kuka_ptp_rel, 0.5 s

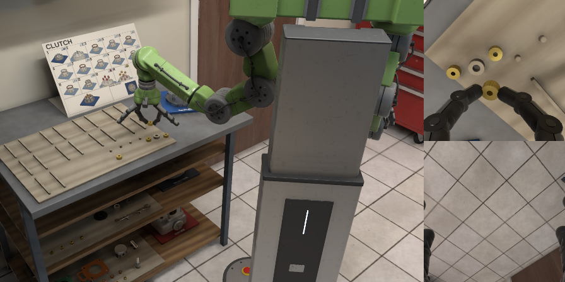R joints 20 -36 59 95 105 165 -5, 349 -296 86, 0 0 -100, 0 100 0, 126, tips 18 -74 147, 18 74 147, -18 74 147, -18 -74 147. L joints 65 -22 62 74 117 151 -36, 234 534 81, 0 1 -100, -4 100 1, 126, tips 18 102 129, 18 -104 128, -18 -19 150, -18 11 146. Torso joints 735. Base. Camera -1206 246 976, 83 3 -55, 6 -100 3

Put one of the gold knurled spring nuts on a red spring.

R: PTP_REL {A1 -0.02, A2 0.06, A3 -0.08, A4 0.00, A5 0.03, A6 -0.04, A7 0.05}
L: PTP_REL {A1 -16.56, A2 8.79, A3 -3.19, A4 -2.83, A5 -7.62, A6 8.45, A7 29.71}
